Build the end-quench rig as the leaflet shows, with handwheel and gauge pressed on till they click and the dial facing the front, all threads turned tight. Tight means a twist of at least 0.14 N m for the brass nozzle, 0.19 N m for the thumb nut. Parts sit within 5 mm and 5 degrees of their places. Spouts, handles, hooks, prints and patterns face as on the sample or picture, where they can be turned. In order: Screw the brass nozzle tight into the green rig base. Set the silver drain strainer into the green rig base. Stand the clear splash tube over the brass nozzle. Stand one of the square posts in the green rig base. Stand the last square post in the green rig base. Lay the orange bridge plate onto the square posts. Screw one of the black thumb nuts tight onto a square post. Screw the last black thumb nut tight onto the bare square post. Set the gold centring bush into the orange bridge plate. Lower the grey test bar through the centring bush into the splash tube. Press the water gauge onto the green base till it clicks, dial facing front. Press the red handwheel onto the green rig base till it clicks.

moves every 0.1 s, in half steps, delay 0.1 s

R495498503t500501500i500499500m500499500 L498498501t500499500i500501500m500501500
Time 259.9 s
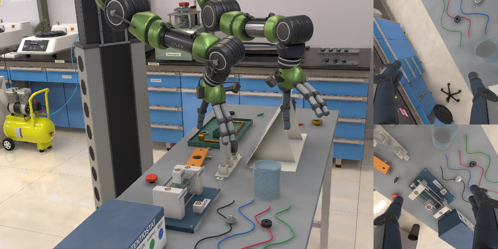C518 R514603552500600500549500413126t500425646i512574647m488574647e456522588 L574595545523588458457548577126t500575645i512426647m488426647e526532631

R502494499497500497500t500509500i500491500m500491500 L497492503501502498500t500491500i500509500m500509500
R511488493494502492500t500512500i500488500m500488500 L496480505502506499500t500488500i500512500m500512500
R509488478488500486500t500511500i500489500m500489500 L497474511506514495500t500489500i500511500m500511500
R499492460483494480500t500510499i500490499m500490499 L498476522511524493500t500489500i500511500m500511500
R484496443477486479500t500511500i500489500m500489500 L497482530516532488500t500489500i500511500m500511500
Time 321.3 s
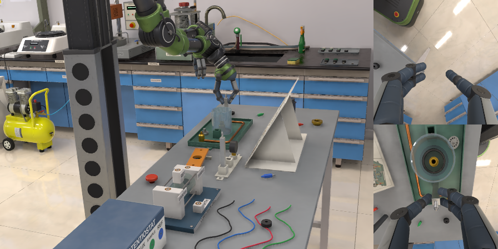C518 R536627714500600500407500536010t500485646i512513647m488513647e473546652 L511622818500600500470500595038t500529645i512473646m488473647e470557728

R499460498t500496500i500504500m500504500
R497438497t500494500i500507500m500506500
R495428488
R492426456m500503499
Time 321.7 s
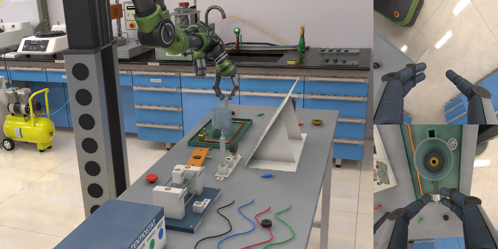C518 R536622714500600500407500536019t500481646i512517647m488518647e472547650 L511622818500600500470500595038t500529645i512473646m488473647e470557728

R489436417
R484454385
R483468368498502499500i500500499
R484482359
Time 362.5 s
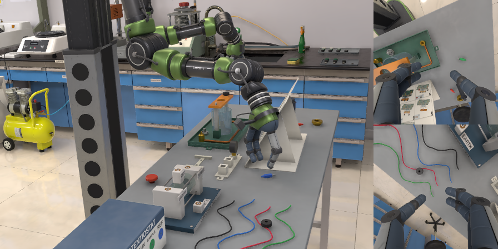C518 R545619533500600500452500587038t500472645i512527646m488527647e468553600 L550605737499600499573501569057t500537645i512464647m488463647e451555724

R494506429499514502500 L555496604501496498500
R495506453 L546498589501496498500
R497504476 L533502564
R498502491498502499500 L521506542
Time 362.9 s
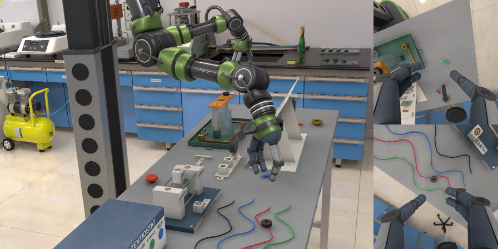C518 R545620519500600501460499591038t500472645i512527646m488527647e474550592 L560605755500600499571501570056t500537645i512464647m488463646e463556723

L508506523
R498498501
L499500504
hold
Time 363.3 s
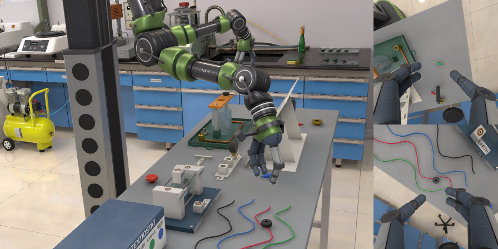C518 R545621517500600500460500592038t500472645i512527646m488527647e475549591 L562606760500600500571500571056t500537645i512464647m488463646e467557724

hold
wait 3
R499498504 L500500500
hold
hold
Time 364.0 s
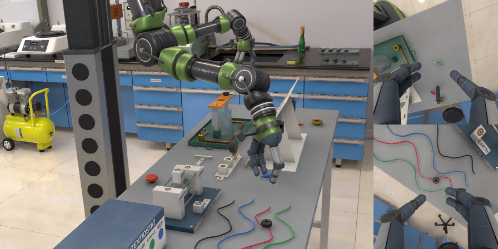C518 R545621518500600500460500592038t500472645i512527646m488527647e475549591 L563606760500600500571500571056t500537645i512464647m488463646e467557724

R498498501
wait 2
L498500501
R498510499e501510498 L498510501e502512501
R498526499e502528499 L498528501e502528501
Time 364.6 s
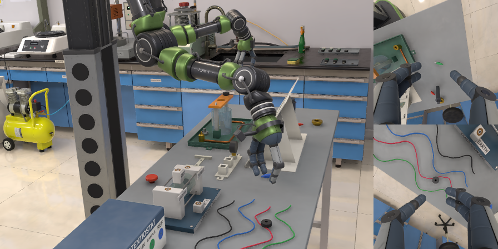C518 R545621518500600500460500592038t500472645i512527646m488527647e475550591 L563606760500600500571500571056t500537645i512464647m488463646e467557724

R498546501e502544499 L498548501e502544501
R499558502e502550499 L498560501e502552501
R499560502e502552499 L498562501e502554501
R500556500e502552499 L498558501e502554501
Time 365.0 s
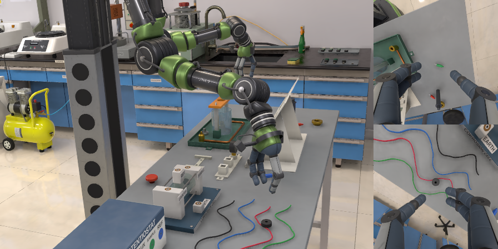C518 R544629518500600500460500592038t500472645i512527646m488527647e475555591 L563614760500600500571500571056t500537645i512464647m488463646e467563724

R498546499e500554500 L498546501e502554501
R498530499e500544500 L498530499e504544501
R498512501
L500502500
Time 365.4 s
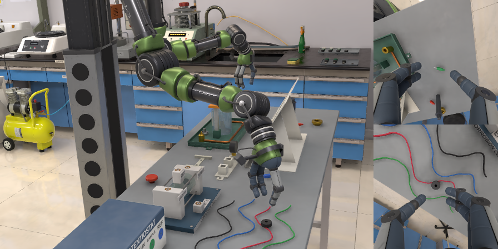C518 R545637518500600500460500592038t500472645i512527646m488527647e475564591 L563622760500600500571500571056t500537645i512464647m488463646e467571724

hold
hold
R500488500
R500484500
R500508500
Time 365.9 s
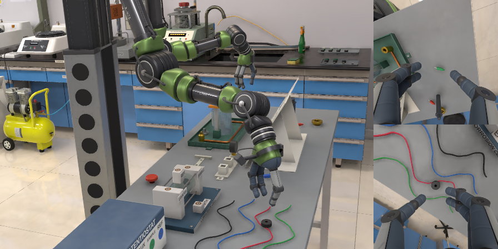C518 R545636518500600500460500592038t500472645i512527646m488527647e475566591 L563622760500600500571500571056t500537645i512464647m488463646e467573724

R500544500
R499558502
R498550499
R498528501
